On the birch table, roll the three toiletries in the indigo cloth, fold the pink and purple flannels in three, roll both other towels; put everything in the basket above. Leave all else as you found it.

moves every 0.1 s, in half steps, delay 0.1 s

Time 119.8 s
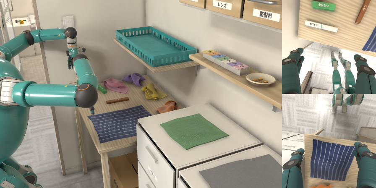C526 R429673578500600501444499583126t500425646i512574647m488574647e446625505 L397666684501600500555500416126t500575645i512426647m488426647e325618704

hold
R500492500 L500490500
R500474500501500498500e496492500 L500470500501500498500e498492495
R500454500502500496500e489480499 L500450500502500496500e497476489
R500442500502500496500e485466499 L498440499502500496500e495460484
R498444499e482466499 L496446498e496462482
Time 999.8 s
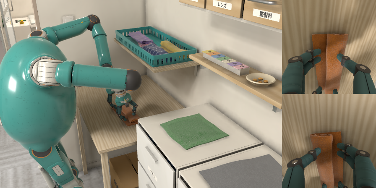C526 R481707611520597513410523463043t500469646i512530647m488529647e489622536 L466707645523597506590477537043t500531646i512470647m488471647e430592683

R522498510491500520500i500501500 L523500511492500521500i500499500m500499500e497514512
R524502509492500523500 L525502512489500523500
R526502510492500523500 L526502510490500522500
R524502509492500523500 L523502508490500522500
R518504509492500523500t500501500i500499500m500499500 L517504506490502522500t500498500i500501500m500501500
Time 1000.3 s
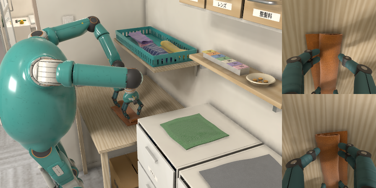C526 R487707614501600505408503462046t500468646i512531647m488531647e488623541 L473707648504600498592497539047t500533646i512469647m488469647e430598686

R513508506491500518500t500505499i500496499m500496499 L512506503491502518500t500495498i500504499m500503499
R507512503494500513500t500502500i500497500m500498500e496508522 L508512502495500515500t500497500i500503500m500502500
R505514503497500512500t500505499i500496499m500496499 L505516503497500512500t500494498i500504499m500504499
R505516503497500512500t500501500i500498500m500499500 L504518502495500511500t500499500i500502500m500502500
R505516503495500511500t500505499i500497499m500496499 L505516503495500511500t500496499i500503499m500503499
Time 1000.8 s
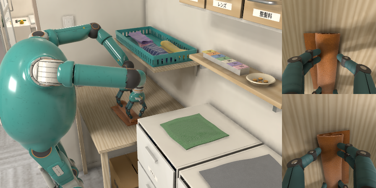C526 R490709615486599499408486462039t500472645i512528646m488528646e487626546 L475710649488599492592514538039t500528645i512472646m488472646e431607685

R504512502496500509500t500509498i500493499m500493499 L504514502496500509500t500492498i500507499m500507499
R501508498497500507500t500515496i500488498m500488498 L500508500497500507500t500486496i500511497m500511497
R501506498497500505500t500514495i500488497m500488497 L500504500497500505500t500486496i500512498m500512498
R498504499498500504500t500512496i500488497m500489497 L498504499498500504500t500489497i500511498m500511498
R496504498498500504500t500508498i500490498m500490498 L496504500498500504500t500492498i500509498m500509498
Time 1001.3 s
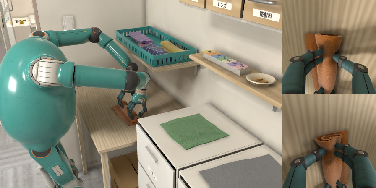C526 R490711615478597495410478463018t500485642i512520645m488520645e485629549 L475712648480597488590523537019t500516642i512480645m488480645e432612684

R497502496498500504500 L496502500500500504500t500492498i500509498m500509498
R497502496498500504500t500507499 L496504500500500504500i500509498
R495504497498500504500t500508498i500491498m500491498 L494504499498500504500t500492497i500509498m500509498
R495504497496500503500t500509497m500491498 L494502499498500504500t500491497i500509498
R495502496496500503500t500510497i500491498 L494502499
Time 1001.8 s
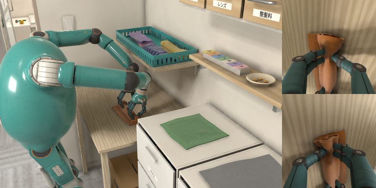C526 R489711614474596494411474463013t500486643i512517645m488516645e485629550 L474711648477596486589527537015t500515642i512483645m488483645e432613683

R494502495498500504500m500491497 L492502498500500504500t500490497m500508498
R495502496498500504500i500491497 L494502499500500504500i500509498m500509498
R497502496498500504500t500511496i500490497m500490497 L496502500498500504500
L496502500t500490496
Lt500489496i500510497m500510497
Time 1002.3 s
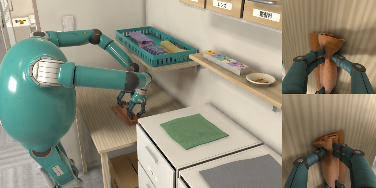C526 R487711614471595493412470463012t500487643i512516645m488516646e485630550 L473711648474595485588530536015t500515643i512484645m488483645e432614683

hold
Ri500489497
R499502497499500497500 L497504501503500499500
R497502496503500488500t500511496m500489497 L497502501507500490500t500488496
R497500496508500479500m500489496 L497500501509500480500
R497498496509500476500 L496498500509500476500
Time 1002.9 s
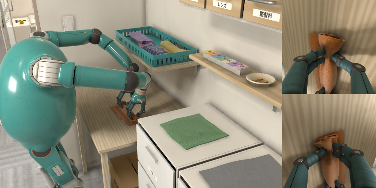C526 R487711614476597495410476463012t500487643i512515646m488515646e486628547 L473711647479597487590525537014t500515644i512484646m488484645e432610684

R497498496509502476500t500512495i500489496m500489496 L496498500511500477500i500510497m500510497
R499498497508502479500e507478481 L497498501509500480500
R501498498506500483500 L499498502506500483500t500487495i500511497m500510497
R503498499505500485500 L501498503505500485500
R501500498506500487500 L501498503506500487500m500510497e504474491
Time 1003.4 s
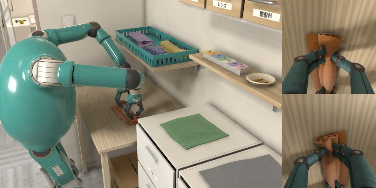C526 R487710614495600502407496462011t500486644i512515646m488515646e488624543 L473710648497600495592504538014t500515644i512485646m488485645e430602686

R503498499508500484500 L504496502509500482500t500486494m500510497
R503496499508500477500 L502496501510500478500
R504494500510500474500 L502494501511500477500m500510497e501478494
R504494502510500474500t500513495 L503494504510500474500i500510496e495494506
R505494503510500474500 L505494504510498474500
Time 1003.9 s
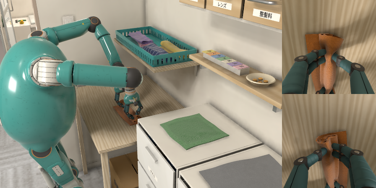C526 R488709614514598510409517463011t500486644i512514646m488514646e489621539 L474709648516599503591484537013t500515645i512485646m488485645e431595684

R506494501510500474500 L507494503512498475500
R504496500511500472500m500489496 L505496503513500473500
R504494500512500470500 L505496503512500470500
R505494503512500470500i500489496 L507494503513500468500
R507496503512500470500t500513494 L506494505513500468500t500486494
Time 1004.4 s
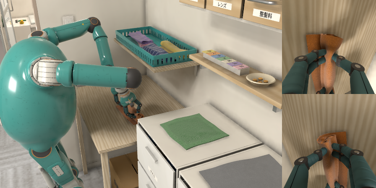C526 R490706615539590521417544466010t500487644i512514646m488514646e489623538 L476707649541590514583457534012t500515644i512486645m488486646e430599686

R506496501513500468500 L507494503513500468500e501532503
R504496500513500468500 L505496503513500468500m500510496e504534495
R505496503511500472500 L505498503511500472500i500510496
R505498503509500476500 L505498503509500476500
R505498503508500477500 L504500502510500478500e519514474
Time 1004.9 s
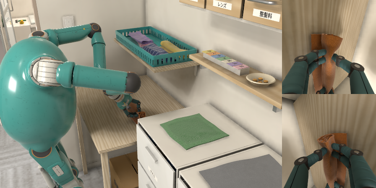C526 R492705616560574529431567472009t500487644i512514645m488513645e487628539 L478705650563575522569433529011t500514644i512486645m488486646e430606686

R504500502508500477500 L501502498510500478500e551474411
R503502499508500477500t500512495 L503500499510500478500i500510497e564456364
R503500499508500479500m500491497 L505496503508498477500e546472376
R500502500506500487500 L501498503504498486500m500510497
Ri500491497
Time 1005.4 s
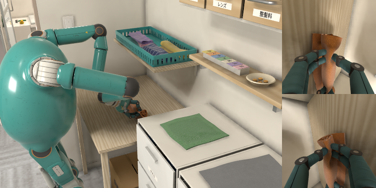C526 R494704616575556535448583479006t500489644i512512645m488512645e485634541 L479704650578556528552417522011t500514644i512486646m488486645e441603662

Rm500490497 Le503500493
Li500511496
hold
Rt500513494i500491497
Lt500486494
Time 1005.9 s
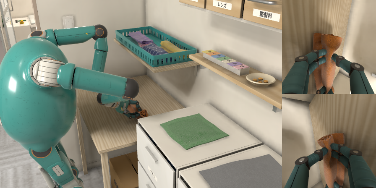C526 R493704616575555535448583480006t500488644i512512645m488511646e485635541 L479704650578556528552417522011t500514644i512486646m488486646e442602661

R500502500 L499504502
R498506499 L500508500
R496512498i500490496m500490496 L498512499
R496514498 L495514497
R496512498 L494512499
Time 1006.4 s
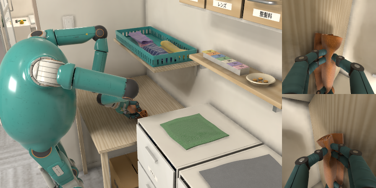C526 R493706616575556535448583479006t500488644i512511645m488511646e485636541 L479706650578556528552417522011t500514644i512486646m488486646e442605661

R495510497499500502500 L494508499e502506492
R494508495 L493506497499500502500e502502492
R492506494499500502500 L493504497e499502502
R489504495498500504500 L490506498500500504500e498504510
R491502496497500507500 L490504498499500506500m500511496e496500518
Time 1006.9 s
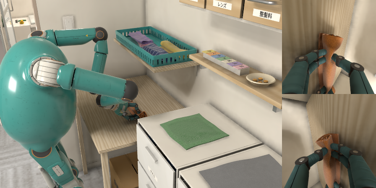C526 R491708615574557535447582479006t500488644i512511645m488511646e484637541 L477708649577557528553418522011t500514644i512486646m488486646e442606661

R493504497497500507500 L490504498497500507500e494498522
R493504497497500507500 L490502498496500509500e493496523
R491502496496500509500 L491502496496500509500e493494523
R489502495495502511500 L491502496496500509500e493496523
R491500496497500512500 L490502498495500511500e492494523
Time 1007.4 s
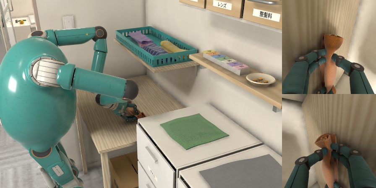C526 R489709614570564533441577476006t500488644i512512645m488511646e485636541 L474709648572564526559423524011t500514644i512486646m488486646e440605667

R491502496497500512500 L490502498495500511500e492494523
R491500496496500509500i500490496 L491500496496500509500e492494523
R491502496496500509500 L489502495496500509500e492498523
R493500497496500509500 L492502498496500509500e490498522
R493502497496500509500 L494502499496500509500e491498520
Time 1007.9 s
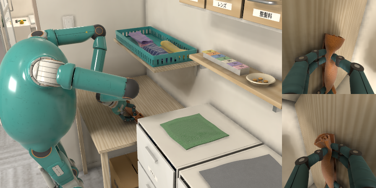C526 R486709613564571531435571474006t500489644i512512646m488511646e486634540 L472709647567571524565429527011t500513644i512486646m488486646e438604671

L494500499498500508500e492498516
Le497500507
R498500499499500502500 L500500500
hold
hold
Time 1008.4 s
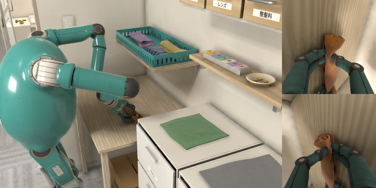C526 R485710613561574529431567472006t500489644i512512646m488512646e486633539 L470710647563574523569433528010t500513644i512485646m488486646e437604674

hold
R503500499498500504500 L499500502498500504500
R501498498496500509500 L499500502496500509500e491494518
R500498500497502512500 L500498500495500511500e488496525
R498500499498502510500m500490496 L498500499495500511500
R499498497496500509500t500509497i500492497m500493497 L497500501496500509500e490496517
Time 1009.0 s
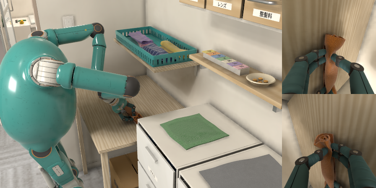C526 R485710613556578527427562471006t500489644i512512646m488512646e487631539 L470710647559578520573438530010t500513644i512485646m488486646e435603678

R499498497495500511500t500501500i500499499m500499499 L497498501496500509500e488498521
R498500499495500511500t500495501i500503500m500503500 L496500500495500511500t500491497i500509497m500508497e489498519
R496500498496500509500t500493501i500505500m500505500 L496500500497500512500t500499500i500502499m500502499e490498515
R496498498496500509500t500493501 L498498499497500512500t500505502i500498500m500498500
R496500498497500512500t500493501i500504500m500505500 L496500498496500509500t500507502i500497500m500496500e492496512
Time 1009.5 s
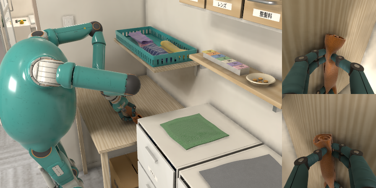C526 R484709612549584524422554468015t500484645i512516646m488516646e487628538 L469709646551584517578446532013t500514644i512484647m488485647e432601682

R496500498498500510500t500494501m500503500 L496500498497500507500t500506501i500497500m500496500e492498512
R498500499497500505500t500494501i500503501m500503501 L496500498497500507500t500506500i500497499m500495500
R498500499497500505500m500501500 L498500499497500505500t500505500m500498500
R496500498497500507500t500496500i500503500m500502500 L498500499497500505500t500505500i500498500m500498500
R496500498497500505500t500497500i500502500m500502500 L496500498497500507500t500504500
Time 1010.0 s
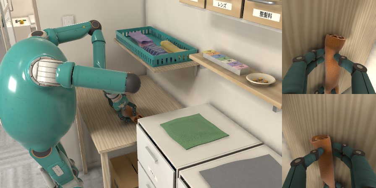C526 R482709612542588521418547467026t500476646i512520647m488520647e488627537 L468709646545588515581453534026t500523645i512480646m488480647e431600684

R494500499497500505500t500496500i500503500m500503500 L496500498497500507500t500504500i500497500m500497500
R494502499497500505500m500503500 L495502497497500505500t500503500
R495502497497500505500t500497500i500504500m500504500 L495502497497500505500t500504500i500496500m500496500
R495502497499500506500i500503500 L495502497497500505500
R496500498499500506500t500499499 L496500498498500504500
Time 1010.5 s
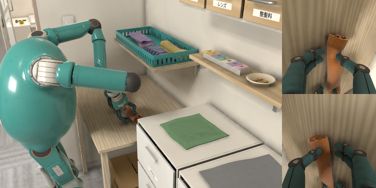C526 R481710611538591519416542466035t500471646i512523647m488524647e488626537 L466710645540591512584458535035t500528645i512477646m488476647e431599684

Rt500501499 Lt500500501i500499500
L498500499499500502500t500499500
Rt500502500 Lt500498500
Rt500502500 Lt500497500
Rt500502500 Lt500497500
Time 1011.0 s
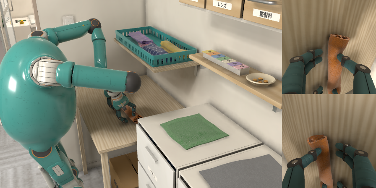C526 R481710611536591519415540466034t500473645i512525647m488525647e488626537 L466709645538592512585460535035t500527646i512475646m488475647e431598684

Rt500502500
Rt500500501i500502500m500502500 Lt500499499i500499500m500499500
R500500500501500498500t500498500i500503500m500503500 L500500500501500498500t500501499i500497500m500497500
R502498501503500493500t500499500i500501500m500501500 L502500501503500493500t500500499i500499500m500499500
R504496502502500490500t500494500i500505500m500505500 L502498501504500491500t500505500i500495500m500495500
R507494503502500490500t500497500i500501500m500501500 L504494502504500491500t500503500i500499500m500499500e504502497
R509492504505500489500t500490500i500507500m500507500e502496505 L505494503505500489500t500510500i500493500m500493500e504502495
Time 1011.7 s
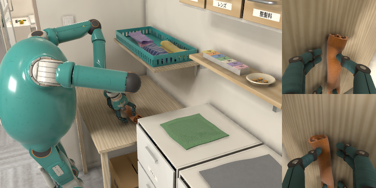C526 R481709611541589521417545466040t500471645i512528647m488528647e488626537 L466709645543589514583455534040t500529645i512472647m488472647e431600684

R510496502505500489500t500498500i500501500m500501500 L505496503505500489500t500504500i500499500m500499500
R511496505501500498500t500493500i500508500m500508500 L507498503501500498500t500508500i500492500m500492500
R511500505496500509500t500499500i500502500m500502500 L511500505496500509500t500500501i500498500m500498500
R515502505493500514500t500493500i500509500m500509500 L513500506493500514500t500506501i500491500m500491500
R515504505494500517500t500499500i500502500m500502500 L513502506494500517500t500501500i500498500m500498500
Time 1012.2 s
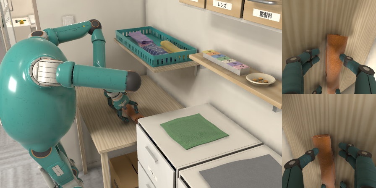C526 R484708612541589521418546467053t500464645i512534647m488534647e488624538 L468708646544589514582454534053t500537645i512466647m488466647e431598684

R513502506494500517500t500492500i500509500m500509500 L514504504494500517500t500508500i500491500m500491500e499488497
R511504505494500517500t500498500i500501500m500501500 L514504504492500516500t500502500i500498500m500498500e499490497
R509506504491500520500t500495500i500505500m500505500 L511506505491500520500t500504500i500495500m500495500e502492496
R507510503489500523500t500499500i500501500m500501500 L507510503491500524500t500501500i500499500m500499500e501500498
R507512503490500526500 L505512503490500526500e503508499
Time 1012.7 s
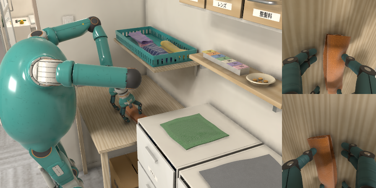C526 R487710613525596514411528464065t500458645i512540647m488540647e489622539 L471710647527596508589472537065t500542646i512460647m488460647e431596683

R508512502490500526500t500501500i500499500m500499500 L505514503488500525500t500499500i500501500m500501500
R506514501490500526500t500503500i500498500m500498500 L504516500488500525500t500497500i500502500m500502500
R505510503491500524500t500508499i500494499m500494499 L504510500490500526500t500492499i500506499m500506499
R502510501493500519500t500501501i500499500m500499500 L500508500492500521500t500497500i500503500m500503500
R498510499495500511500t500499501i500501500 L498508499495500511500t500501500i500499500m500499500
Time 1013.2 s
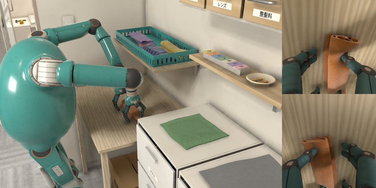C526 R489712614502600505407504462060t500461645i512538647m488538646e488623542 L473712648505600498592496539060t500539645i512462646m488462647e431601684

hold
Rt500498501
Rm500501500 L496508500t500502501
R497508496502500496500t500497501i500502500m500502500 L496504500502502496500t500503501i500498500m500498500
R497502496505500485500t500498501i500501500m500501500 L496498500507502486500i500499500m500499500
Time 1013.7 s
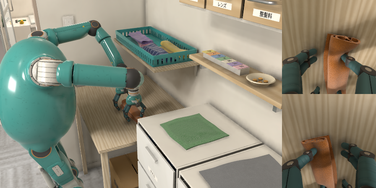C526 R488711614501600505407503463063t500460645i512539647m488539647e488623542 L473712647503600497592498539063t500541645i512461647m488460647e431600684

R497496496508498477500t500496501i500503500m500503500 L497492501510500478500t500505501i500497500m500498500
R499490497509498476500i500501500m500501500 L499488502511500477500t500503501i500499500m500499500e497478496
R504490502506500483500t500491500i500506500m500507500 L502488501509500482500t500508500i500494500m500494500e493492506
R509494504t500495500i500502500m500502500 L507494503t500501500i500498500m500498500
R513500506499500502500t500491499i500509500m500509500 L514500504499500502500t500507500i500491500m500491500
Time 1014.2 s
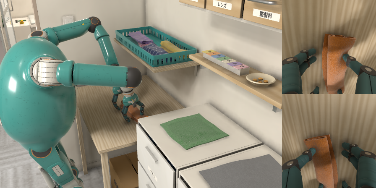C526 R489710614518598511410521463073t500453646i512543647m488543647e489621540 L473710648521598505590479537073t500547646i512457647m488457647e431596683

R517502506t500498500i500503500m500503500 L519502507t500502500i500498500m500498500
R517502506500500504500t500493500i500510500m500510500 L519502507498500504500t500508500i500490500m500490500
R514502507t500494500i500508500m500508500 L514502507498500504500t500507500i500492500m500491500
R513504506497500505500 L511504505497500505500i500492500
R509506504495500511500t500500499i500500499m500500499 L509508504495500511500t500501500i500500499m500500499
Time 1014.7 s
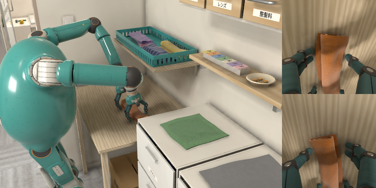C526 R493710616515598511409518463091t500445646i512553647m488553647e488621542 L478710650518598504591482538091t500555646i512447647m488447647e432597683

R507510503494500513500t500500499i500501500m500501500 L507510503495500515500t500500499i500499500m500499500
R506514501493500514500e497506516 L505512503495500515500e504520497
R506512501493500514500t500499500i500502500m500502500 L504512502493500514500m500498500
R504508502496500514500 L504510500494500513500t500501500
R501506503497500512500 L502508501496500509500
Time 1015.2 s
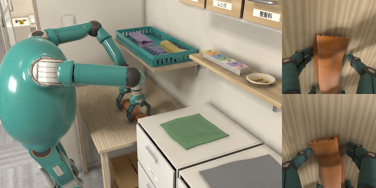C526 R495712617502600505408504462094t500444645i512555647m488555647e487624545 L479712650505600498592496539094t500556645i512445647m488445647e432604683

L500502500
L499500502499500502500
hold
hold
Rt500502500m500499500 Lt500498500
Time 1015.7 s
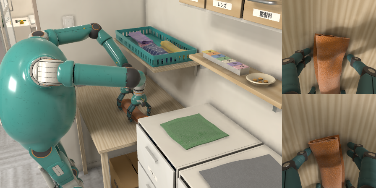C526 R495713617499600504407500462094t500444645i512555647m488555647e487624546 L479713651501600497592500539094t500556645i512445647m488445647e432605684

Rt500503500i500499500 Lt500497500i500501500m500501500
R498500499t500509501i500494501m500494501 L498500499t500491500i500506500m500506500
Rt500502500i500499500m500498500 Lt500498500i500502500m500502500
Rt500508500i500494500m500494500 Lt500492500i500506500m500506500
Rt500496500i500501500m500501500 Lt500504500i500501500m500501500
Rt500504500i500495500m500496500 Lt500497500i500505500m500505500
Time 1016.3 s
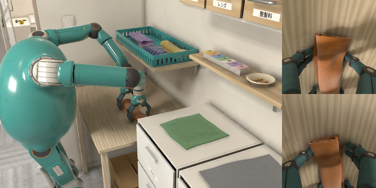C526 R494713617499600504407500462082t500451646i512551647m488550647e487624546 L479713650501600497592500539082t500549646i512450647m488450647e432605684

Rt500499500i500498500m500498500 Lt500501500i500502500m500502500
R498502499t500502500i500497500m500497500 L498500499t500497500i500504500m500504500
R496502498t500507500i500494500m500493500 L496500498t500492500i500507500m500507500
R495500497t500499500i500500499m500499500 L495500497t500501500i500501500m500501500
R495500497t500504500i500497500m500497500 L495502497t500496500i500504500m500504500
R495500497t500500499i500497500m500497500 L495502497t500490499i500508499m500508499
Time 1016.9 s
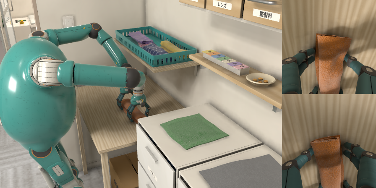C526 R494713616499600504407500462076t500453646i512546647m488546647e487624546 L478713650501600497592500538074t500547646i512455647m488455647e432605684

R495500497t500503500i500495500m500496500 L495500497t500482498i500513499m500513499
R496500498t500503500i500495500m500495500 L496500498t500482498i500514499m500514499
R496500498t500505500i500495500m500495500 L496500498t500484497i500515498m500515498
R495502497t500505500i500494500m500495500 L495500497t500487498i500513498m500513498
R495502497t500512500i500490500m500494500 L496500498t500488498i500513498m500513498
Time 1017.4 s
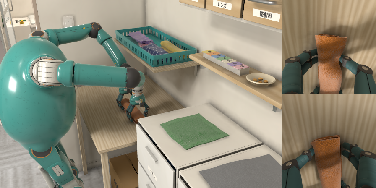C526 R493713616499600504407500462068t500456646i512542647m488541647e487624545 L477713649501600497592500539042t500528644i512469646m488469646e432604684

R495500497t500505500i500496500 L496500498t500494500i500508500m500508500
R495500497t500512498i500491498m500490498 L495500497t500494500i500508500m500508500
R495500497t500517496i500486497m500484497 L495500497501500498500t500498501i500504501m500504501
R496500498t500517496i500486497m500485497 L495502497t500495499i500506499m500506499
R496500498t500514497i500487498m500487498 L496502500t500496500i500504500m500504500
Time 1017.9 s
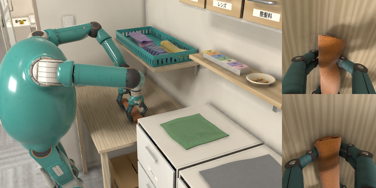C526 R491713615499600504407500462036t500474643i512527645m488527645e487624544 L476713649502600497592499538020t500519643i512482645m488481645e432603684

Rt500510498i500490499m500490499 L496502500t500498500i500502500m500502500
Rt500509498i500490499m500491499 Lt500500501i500499501
Rt500508499i500491499m500492499 Lm500500501
R500500500501500498500i500493499 L500502500t500501501i500499501
R500502500t500506499i500492498m500493498 Lt500497499i500502500m500503500
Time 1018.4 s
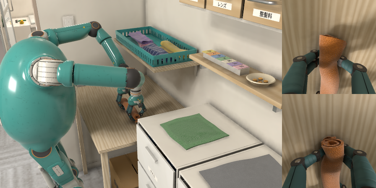C526 R490713615499600504407500462013t500486641i512516644m488515644e488624544 L475713649502600497592499538020t500519645i512483645m488482646e432603684

R500502500t500507498i500492498m500492498 Lt500496499i500503500m500504499
Rt500505499i500493499m500494499
R500500500t500502500i500495500m500496500 Lt500498500i500501500m500502500
Rt500500501i500497500m500498500 Lt500499500
Rt500499501i500498500m500499500 Li500499500m500501500
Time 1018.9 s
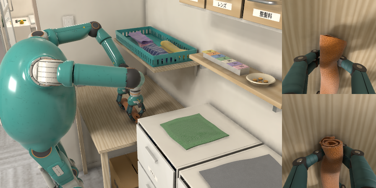C526 R490713615500600504407501462011t500486642i512515645m488514645e488624544 L475713649502600497592499538019t500519645i512484646m488483646e432603684

Rt500498502i500499500m500500501 Lt500499500i500499501m500501500
Rt500497502i500500501 Lt500500501
Rt500502500i500497499m500497500 Lt500496499i500503500m500504499
Rt500506498i500494498m500494498 Lt500490496i500508497m500508497
Rt500512496i500490497m500491497 Lt500484494i500512496m500513496
R500500500499500502500t500512495i500490496m500490496 L500500500m500512496
Rt500512495i500490497 L500500500499500502500i500509497
